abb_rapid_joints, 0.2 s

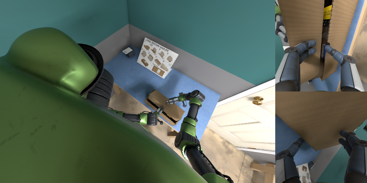R joints -11 17 73 26 -84 -143, 490 4 976, -55 62 -57, -70 4 72, 95, tips 0 -56 145, 12 57 146, -12 56 147. L joints -54 -23 114 -13 -80 50, 364 18 964, 83 -8 -55, -55 5 -84, 23, tips 0 18 144, 12 -21 146, -12 -21 145. Torso joints 794. Base. Camera 80 40 1778, 33 28 -90, 64 -77 0
T_ROB_R: MoveAbsJ [-10.5,17.2,73.1,26.1,-83.8,-142.9], vmax, fine, tool0;
T_ROB_R: g_MoveTo 95.4;
T_ROB_R: Set_thumb [0.0,-56.3,145.3];
T_ROB_R: Set_index [11.5,56.7,146.4];
T_ROB_R: Set_middle [-11.5,55.7,146.6];
T_ROB_L: MoveAbsJ [-54.4,-22.8,114.1,-12.7,-80.3,49.7], vmax, fine, tool0;
T_ROB_L: g_MoveTo 22.7;
T_ROB_L: Set_thumb [0.0,18.4,144.0];
T_ROB_L: Set_index [11.5,-21.5,146.0];
T_ROB_L: Set_middle [-11.5,-21.3,145.0];
Set_torso [794.0];
Set_base [0.0,0.0,0.0];

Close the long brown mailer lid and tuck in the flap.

T_ROB_R: MoveAbsJ [-11.3,12.4,80.1,24.7,-79.6,-144.1], vmax, fine, tool0;
T_ROB_R: g_MoveTo 91.2;
T_ROB_R: Set_thumb [0.0,-52.6,145.5];
T_ROB_R: Set_index [11.5,56.1,146.4];
T_ROB_R: Set_middle [-11.5,56.1,146.6];
T_ROB_L: MoveAbsJ [-54.2,-22.7,112.7,-11.3,-80.1,49.5], vmax, fine, tool0;
T_ROB_L: g_MoveTo 13.5;
T_ROB_L: Set_thumb [0.0,12.4,142.0];
T_ROB_L: Set_index [11.5,-13.5,144.0];
T_ROB_L: Set_middle [-11.5,-17.3,144.0];
Set_base [0.0,0.1,0.0];
